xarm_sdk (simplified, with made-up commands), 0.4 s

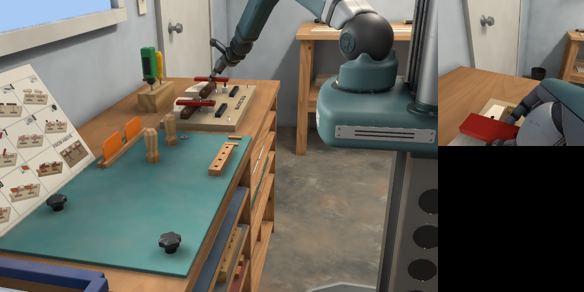R 599 -546 886, 63 0 -78, 3 -100 3, 14, tips 16 26 124, 15 65 126, 6 45 63. Base. Camera 135 1014 1284, 25 -89 -39, -96 -26 -3
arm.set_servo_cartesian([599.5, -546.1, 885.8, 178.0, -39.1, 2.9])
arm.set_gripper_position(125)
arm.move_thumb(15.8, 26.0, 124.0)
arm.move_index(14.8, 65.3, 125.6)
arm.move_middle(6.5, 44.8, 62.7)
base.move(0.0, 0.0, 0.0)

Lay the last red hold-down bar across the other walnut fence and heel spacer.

arm.set_servo_cartesian([599.6, -545.9, 877.1, 177.2, -39.4, 3.7])
arm.set_gripper_position(1)
arm.move_thumb(17.3, 41.2, 119.9)
arm.move_index(17.4, 48.8, 120.7)
arm.move_middle(6.4, 44.6, 63.0)
